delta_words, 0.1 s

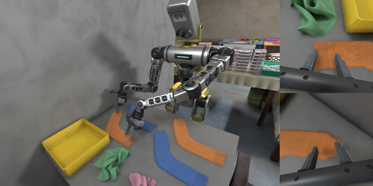R -232 594 903, -41 91 -9, -20 0 98, 46. L -118 601 617, -46 82 -35, -60 0 80, 46. Base. Camera 637, -4 45 89, 100 8 0

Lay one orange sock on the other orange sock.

R down 9 L down 7 B500500500
